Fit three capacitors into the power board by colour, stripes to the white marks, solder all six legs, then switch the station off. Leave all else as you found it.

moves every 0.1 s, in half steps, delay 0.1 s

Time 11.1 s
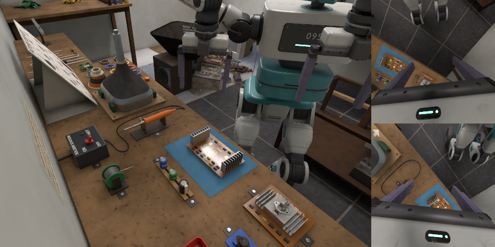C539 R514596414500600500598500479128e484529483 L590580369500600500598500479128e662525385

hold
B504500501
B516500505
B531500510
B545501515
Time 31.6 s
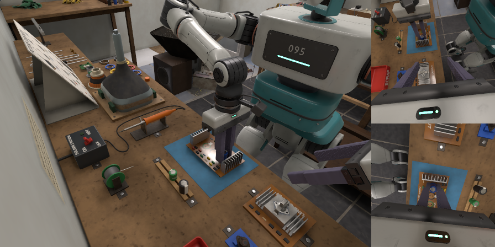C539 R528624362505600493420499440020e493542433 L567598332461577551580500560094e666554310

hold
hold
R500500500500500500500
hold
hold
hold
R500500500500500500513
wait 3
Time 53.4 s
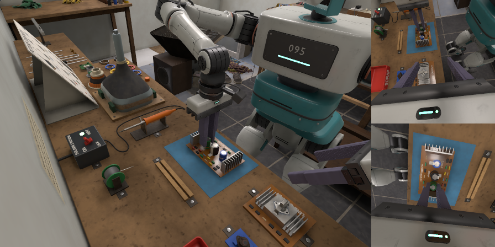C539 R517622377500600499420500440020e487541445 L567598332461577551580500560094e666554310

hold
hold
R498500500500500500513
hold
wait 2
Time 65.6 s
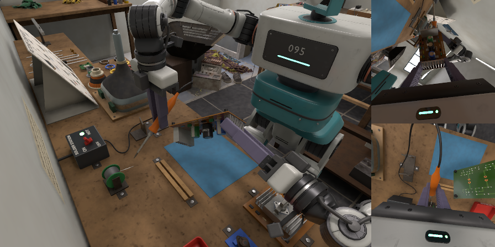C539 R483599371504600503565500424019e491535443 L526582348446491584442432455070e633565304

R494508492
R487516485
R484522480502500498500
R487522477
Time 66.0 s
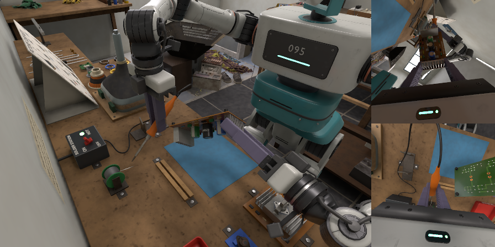C539 R481601368504600503565500424019e491537441 L526582348446491584442432455070e633565305

R494512480
R503504488
L502498500
hold
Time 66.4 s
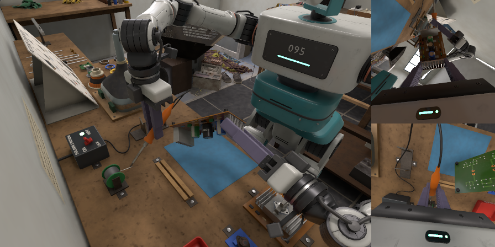C539 R480604365504600504565501424019e492539436 L526582348446491584442432455070e633565304

R503498497
hold
hold
hold
hold
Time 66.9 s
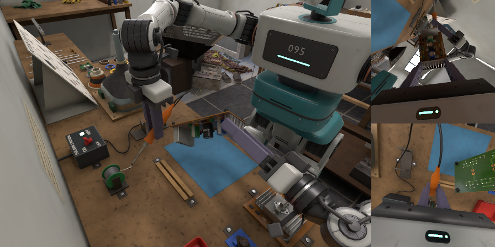C539 R480603365504600505564501423019e493539435 L526582348446491584442432455070e633565304

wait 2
R501494506
R503488515
R512476529498498500500
R526462541500498500500
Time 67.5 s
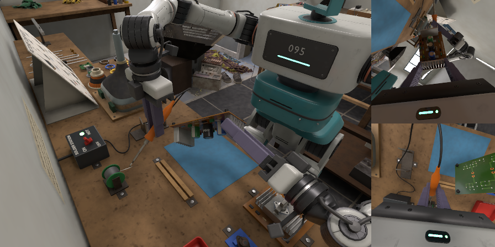C539 R480602367504600504565500424019e492538438 L526582348446491584442432455070e633565304

R542452552498492502500
R554448559498484502500e494462570
R562448563495482503500
R564448562495482503500
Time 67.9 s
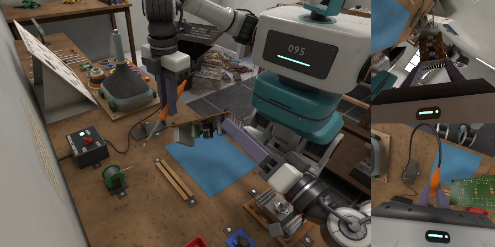C539 R490591379502600501571499430019e490531451 L526582348446491584442432455070e633565304

R567448556498480502500
R571446547498480502500
R576444527497480503500e518466520
R580442508495480503500e525460499
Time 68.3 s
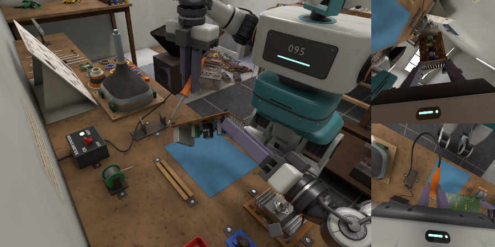C539 R505580390499600497581499441019e490526464 L526582348446491584442432455070e633565304

R584444490495482503500
R583448478497484503500
R574456472498486502500
R560468468498490500500
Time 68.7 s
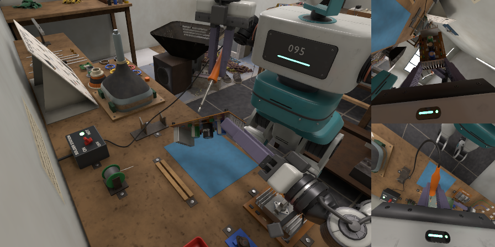C539 R523568387496600494588501453019e496517460 L526582348446491584442432455070e633565305

R539484472498494500500e523482470
R523496479
R509500488 L500498500
hold
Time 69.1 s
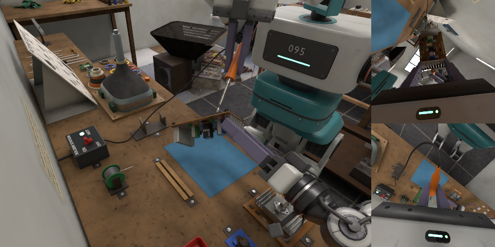C539 R531565382496600493590500456019e501513453 L526582348446491584442432455070e633565304

hold
hold
hold
R505498487
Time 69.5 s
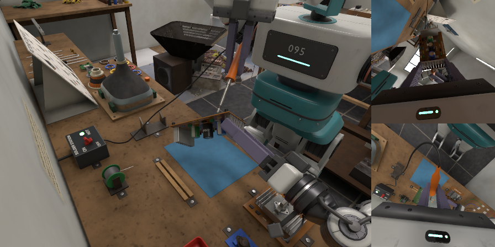C539 R531565382497600493590500456019e501513453 L526582348446491584442432455070e633565304

R510496476
R506502475
R500510482
R496512489
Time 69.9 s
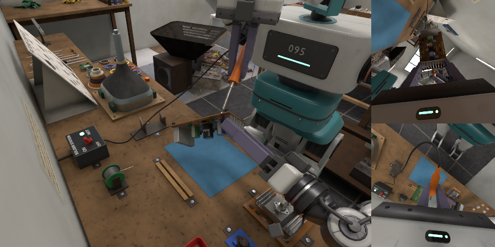C539 R532565377496600493590500456019e503513449 L526582348446491584442432455070e633565304

R497510493
R497508493
R497508493
hold
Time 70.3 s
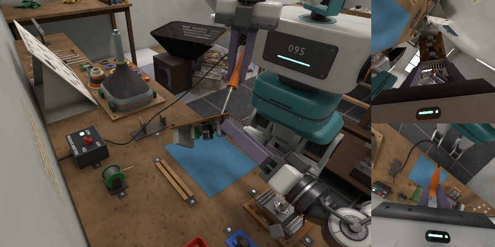C539 R531567376496600493590500456019e502514448 L526582347445492583442432455070e633565304

hold
hold
hold
hold
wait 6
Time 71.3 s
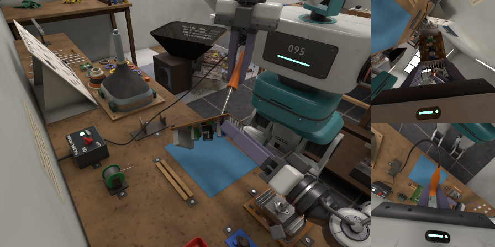C539 R531568375496600493590500456019e502514447 L526582347445492583442432455070e634565304

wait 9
R503496507
R507492516
R511496515
R512504509
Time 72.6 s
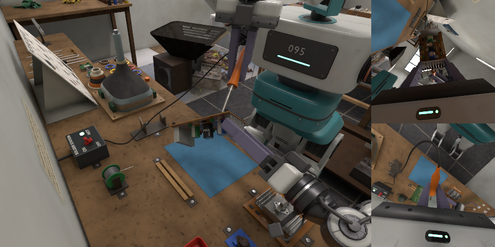C539 R532567377496600492590500456019e502514449 L526582348446491584442432455070e633565305

R508508500
R501508496
R497508495
R495506495
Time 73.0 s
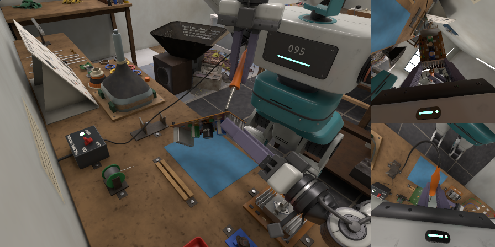C539 R533568377497600493590500456019e502514448 L526582348446491584442432455070e633565304

R497504495
hold
hold
hold
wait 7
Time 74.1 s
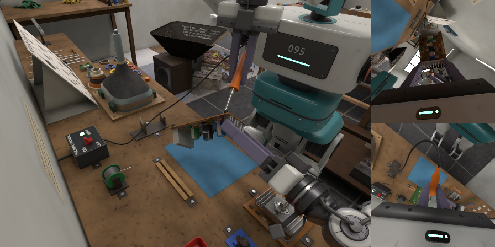C539 R532569377496600493590500456019e502515448 L526582347445492583442432455070e633565304

hold
hold
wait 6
R504494509
R502490517e500492516
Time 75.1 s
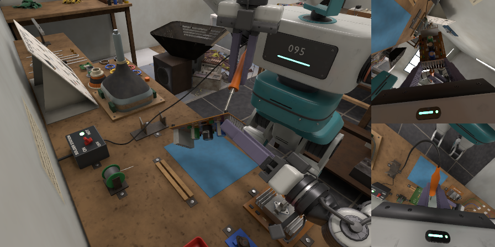C539 R533569377496600493590500456019e502515448 L526582347446491583442432455070e633565304

R483500521e492498525
R465514519
R465520511
R475518501
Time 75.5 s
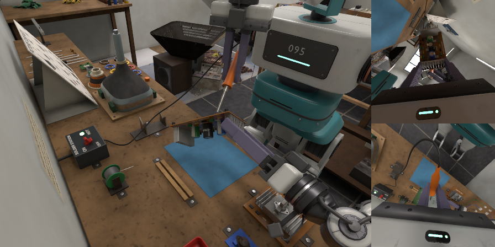C539 R528570381497600492590500456019e500515453 L526582348446491584442432455070e633565304

R489514495
R495510495
R497506495
R497506495
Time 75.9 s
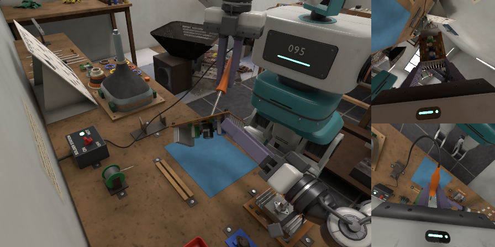C539 R525573380497600493590500456019e498517453 L526582348446491584442432455070e633565304

R499504496
hold
hold
hold
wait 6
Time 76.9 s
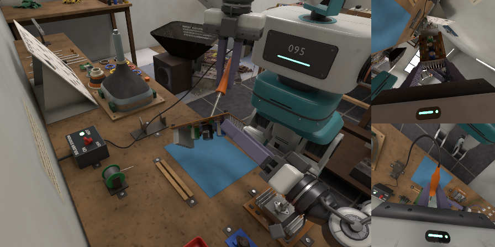C539 R525574379496600493590500456019e498518452 L526582347445492583442432455070e633565304

hold
hold
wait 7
R502492511
R501486525
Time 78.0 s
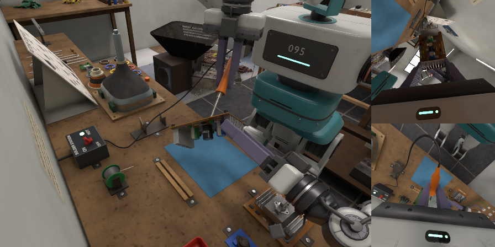C539 R525573380496600493590500456019e498518452 L526582347445492583442432455070e633565304

R479494538502506498500
R449510544505512497500
R426528539505518497500e475524548
R414538528505520497500e477528538
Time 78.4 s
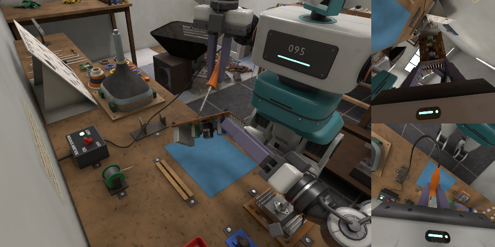C539 R518574388498600494587499450019e495519459 L526582348446491584442432455070e633565304

R413546505507520495500e479532512
R416552483507522495500e483530484
R423552460507522497500e488526460
R431552443505520497500e495526441
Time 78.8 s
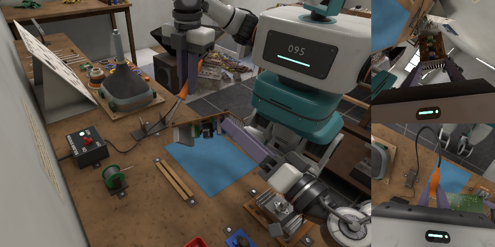C539 R499584387501600500578499437019e490526463 L526582348446491584442432455070e633565304

R436552437505520497500e501528431
R438552437504520499500e506530428
R448548441502514500500
R458542450500508500500
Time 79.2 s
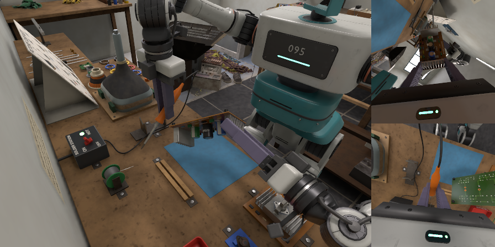C539 R485596374505600504567500426019e490533448 L526582348446491584442432455070e633565304

R470534458500504502500
R483528465
R495514476
R503504486
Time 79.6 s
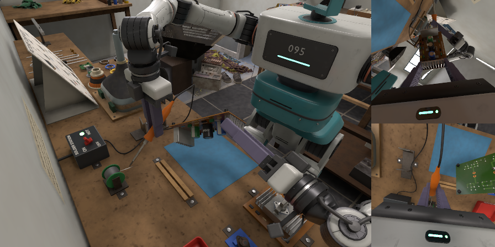C539 R480603366504600504565500424019e492538438 L526582348446491584442432455070e633565304

R506498493
hold
hold
hold
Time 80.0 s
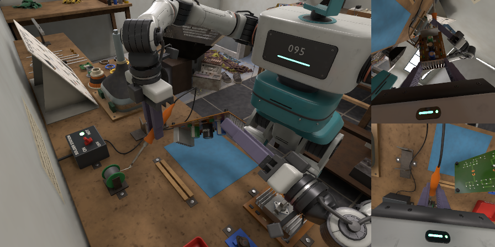C539 R480603365503600505565501424019e493539436 L526582348446491584442432455070e633565305

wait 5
R503494507
R504488517
R515472534498498498500
R530456548498496500500
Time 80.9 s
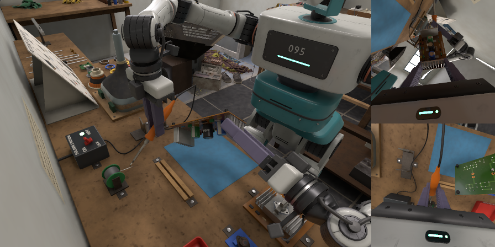C539 R481602368504600504566500425019e492538438 L526582348446491584442432455070e633565305

R547446556498490502500
R560446561498484502500e496460571
R566448564497480503500
R566446562495480503500
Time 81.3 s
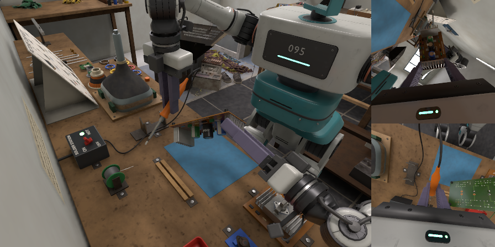C539 R491591380502600501572499431019e490531452 L526582348446491584442432455070e633565305

R570444553495480503500
R575442539495478503500
R580442516495476503500e521466509
R582444490495476503500e529460482
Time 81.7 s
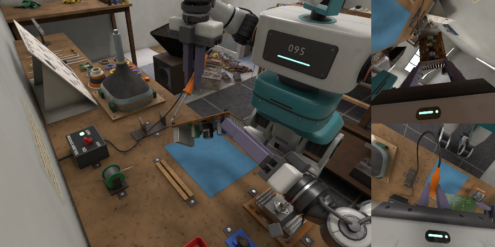C539 R507578390498600496582499443019e491525464 L526582348446491584442432455070e633565304

R579452467497480503500e532462458
R570464454497484503500e530470447
R547486457e520484455
R520504466498498500500e511496470
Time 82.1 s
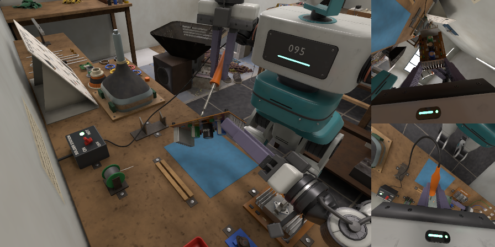C539 R523569383496600493590501456019e497517457 L526582348446491584442432455070e633565304

R505510479
R498510489
R497508495
R497508495
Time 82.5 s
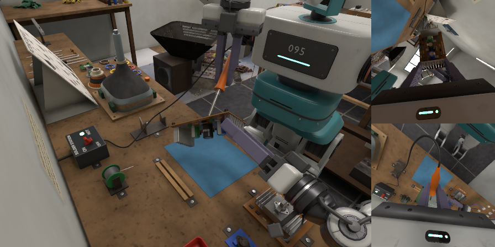C539 R524571379496600493590500456019e499517452 L526582348446491584442432455070e633565304

hold
hold
hold
hold
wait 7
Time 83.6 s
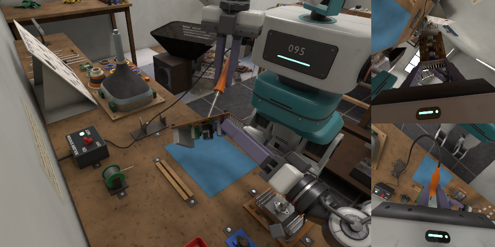C539 R524572378496600493590500455019e499517452 L526582347445492583442432455070e633564304

hold
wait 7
R502494509
R502490517
R483500521
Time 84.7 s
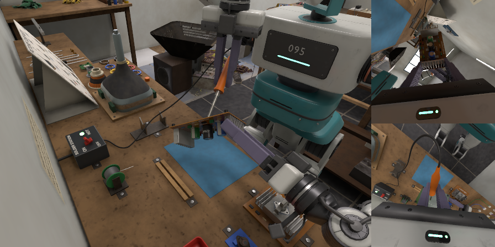C539 R524572379496600493590500456019e498517452 L526582348446491584442432455070e633565304

R463512520
R465520511
R477520501
R489514495
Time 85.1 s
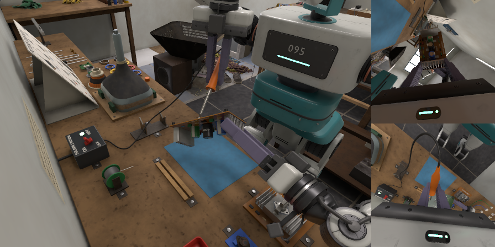C539 R519573383497600492590500456019e495519457 L526582348446491584442432455070e633565304

R495508495
R497506493
R497506493
hold
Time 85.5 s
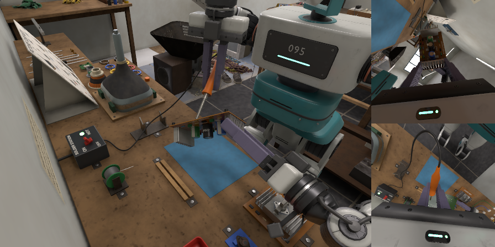C539 R517576382496600493590500456019e494521456 L526582348446491584442432455070e633565305

hold
hold
hold
hold
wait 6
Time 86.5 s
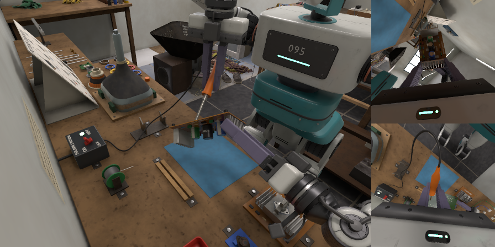C539 R517576381496600493590500456019e494521456 L526582347445492583442432455070e633564304

hold
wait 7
R502494509
R507490516
R510498512
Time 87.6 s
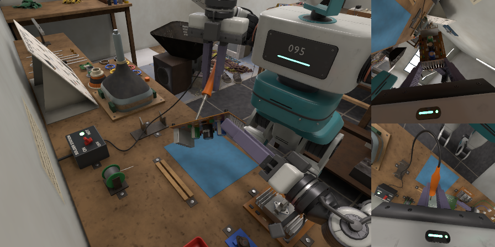C539 R517576382496600493590500456019e494521457 L527582348446491584442432455070e633565304

R511508505
R506512499
R501510496
R497508493e502498498
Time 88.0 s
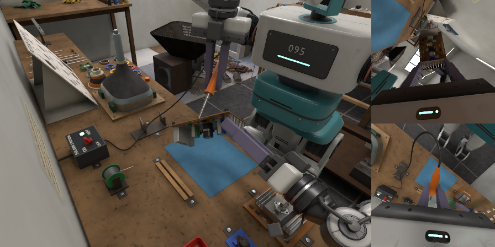C539 R518577383496600493590500456019e494521457 L526582348446491584442432455070e633565305

R497506495
R498502498
hold
hold
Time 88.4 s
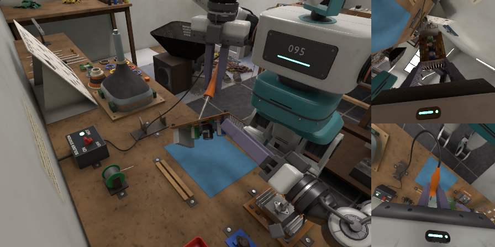C539 R518578382496600493590500456019e494521457 L526582347446492583442432455070e633565304

hold
hold
hold
hold
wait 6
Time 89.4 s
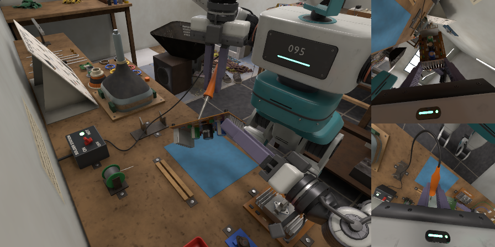C539 R518578382496600493590500455019e494521457 L526582347446492583442432455070e634565304

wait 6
R503494507
R504488517
R502488527498512502500
R499494531495524503500
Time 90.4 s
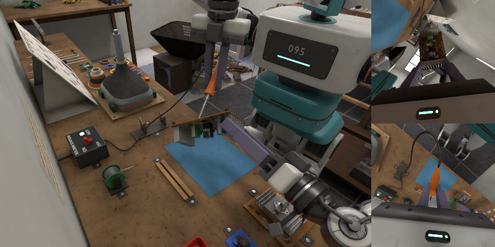C539 R518577384496600493590500456019e494520458 L527582348447491584442432455070e633565304

R495506523495532505500
R489516512494538507500
R482524506492540508500e504490519 L502502500495502505500
R474528506490540510500 L503504505489506512500
